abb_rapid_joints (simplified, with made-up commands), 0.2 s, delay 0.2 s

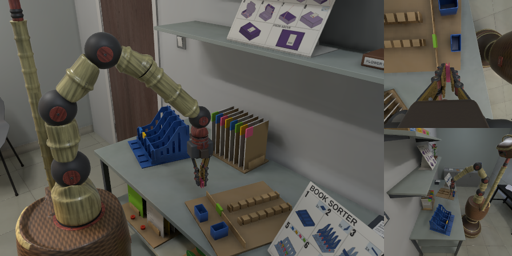R joints 7 -1 34 103 -1 43 88, 501 -57 128, 1 -1 -100, -100 7 -1, 9. Torso joints 120. Base. Camera -27 -1064 917, 40 81 -44, 90 -44 -1
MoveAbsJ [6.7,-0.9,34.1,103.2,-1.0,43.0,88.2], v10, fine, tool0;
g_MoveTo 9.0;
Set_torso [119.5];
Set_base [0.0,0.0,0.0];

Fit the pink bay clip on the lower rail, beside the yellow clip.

MoveAbsJ [-5.5,-3.3,33.8,105.2,0.4,43.8,99.4], v300, fine, tool0;
g_MoveTo 0.1;
Set_base [0.0,-0.1,0.0];
